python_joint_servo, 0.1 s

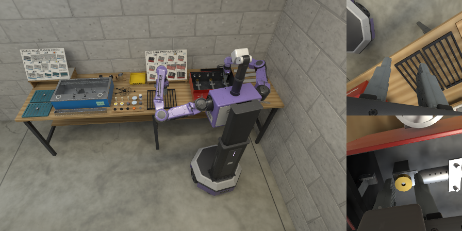R joints 101 32 57 67 -46 -82 154, 620 -249 96, 0 0 -100, -98 19 0, 31. L joints 128 100 82 118 -7 -164 40, 340 461 316, 0 0 -100, 82 57 0, 40. Torso joints 692. Base. Camera -873 691 1445, 63 -16 -76, -26 -97 0
right.servo_j([1.764, 0.552, 0.995, 1.168, -0.807, -1.435, 2.681])
right.gripper.move(0.031)
left.servo_j([2.228, 1.746, 1.426, 2.059, -0.123, -2.861, 0.698])
left.gripper.move(0.040)
torso.move(0.692)
base.move(0.000, 0.000, 0.000)

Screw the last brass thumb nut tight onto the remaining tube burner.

right.servo_j([1.733, 0.567, 1.053, 1.165, -0.842, -1.465, 2.493])
left.servo_j([2.229, 1.747, 1.425, 2.060, -0.124, -2.860, 0.697])
